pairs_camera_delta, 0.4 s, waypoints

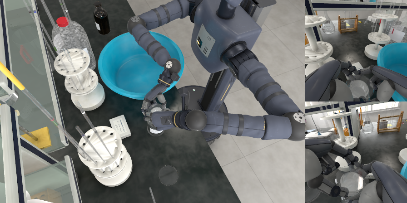R 16 59 951, 15 95 28, -97 19 -12, 48, tips 15 15 124, 23 79 125, 6 77 125, -10 41 57, -22 41 52. L 18 45 910, -13 -14 98, 97 -21 10, 49, tips 15 -18 124, 24 -87 125, 6 -78 125, -10 -42 61, -22 -40 55. Camera 997, 0 -50 -87

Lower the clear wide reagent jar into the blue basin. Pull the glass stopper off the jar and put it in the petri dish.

R: position x=+1 y=+0 z=-1 rotation rx=+0.0 ry=+0.0 rz=-0.4 grip=-15 thumb thumb_x=+3 thumb_y=+35 thumb_z=-10 index index_x=-1 index_y=-19 index_z=-4 middle middle_x=-1 middle_y=-19 middle_z=-5 ring ring_x=-1 ring_y=+1 ring_z=-1 little little_x=+0 little_y=+0 little_z=+0 | L: position x=+4 y=+1 z=-34 rotation rx=+0.0 ry=+0.0 rz=+0.2 grip=-16 thumb thumb_x=+3 thumb_y=-22 thumb_z=-5 index index_x=-2 index_y=+18 index_z=-1 middle middle_x=+1 middle_y=+6 middle_z=-1 ring ring_x=+0 ring_y=+0 ring_z=-2 little little_x=+0 little_y=+0 little_z=-2
